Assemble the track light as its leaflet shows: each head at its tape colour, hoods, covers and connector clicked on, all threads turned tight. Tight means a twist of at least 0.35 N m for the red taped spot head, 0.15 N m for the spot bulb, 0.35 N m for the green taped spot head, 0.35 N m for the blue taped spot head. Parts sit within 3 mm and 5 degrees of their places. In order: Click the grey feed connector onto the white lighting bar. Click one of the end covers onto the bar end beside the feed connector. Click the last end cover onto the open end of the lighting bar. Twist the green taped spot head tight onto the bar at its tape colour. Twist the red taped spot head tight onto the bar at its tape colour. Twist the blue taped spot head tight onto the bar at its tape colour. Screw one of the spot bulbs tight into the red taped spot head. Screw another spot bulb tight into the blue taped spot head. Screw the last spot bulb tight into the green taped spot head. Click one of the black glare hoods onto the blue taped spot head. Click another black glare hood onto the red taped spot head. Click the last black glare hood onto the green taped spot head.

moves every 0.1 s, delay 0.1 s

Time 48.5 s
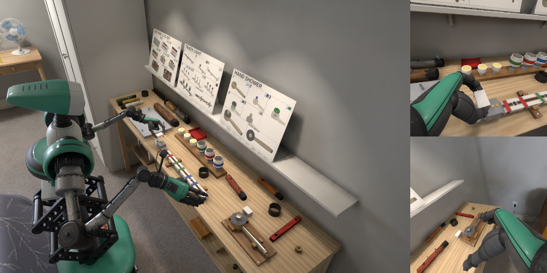C535 R491706453555564553569500428096t515488623i521606624m504606625r487607622l472604602e384722409 L428752613538576448418501443037t516479624i523427626m507427625r490459557l478459552e311749618

L492520506500503501500
L498513502
hold
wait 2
L499501501
L499503502
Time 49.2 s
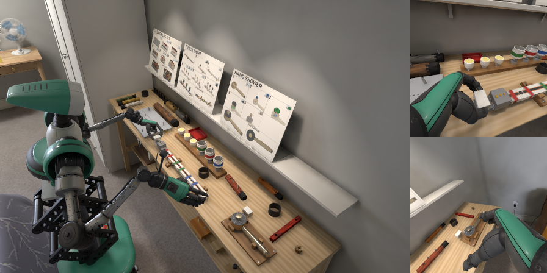C535 R491706453555564553569500428096t515488623i521606624m504606625r487607622l472604602e384722409 L425757614536577447417500445037t516479624i523427626m507427625r490458556l478458551e308749618

L500505501499501499500
L500506500
L500506500500501500500
L500505500
L500505501
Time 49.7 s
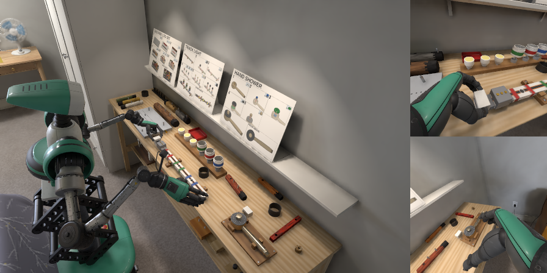C535 R491706453555564553569500428096t515488623i521606624m504606625r487607622l472604602e384722409 L425760615535576446416500446037t516479624i523427626m507427625r490458556l478458551e307749617

L500505500
L500506500
L499506500500501500500
L499506500
L500505500
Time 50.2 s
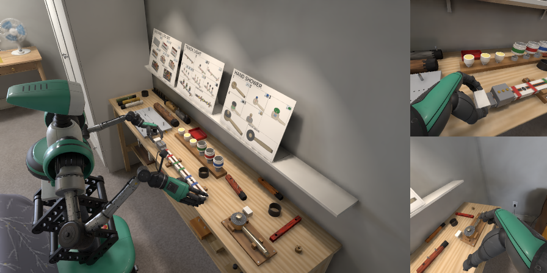C535 R491706453555564553569500428096t515488623i521606624m504606625r487607622l472604602e384722409 L425763615535576445415501447037t516479624i523427626m507427625r490458556l478458551e307749617

L500505500
L499507500
L500509500
L500511499
L500513499
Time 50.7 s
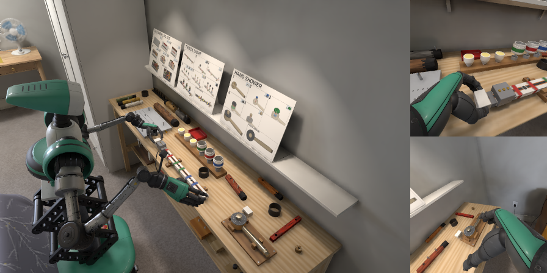C535 R490706453555564553569500428096t515488623i521606624m504606625r487607622l472604602e384722409 L425764615536576446415502447037t518479624i524427626m507428625r490458556l478458551e306750616

L500515499
hold
L501501500500500501500
hold
L500502500
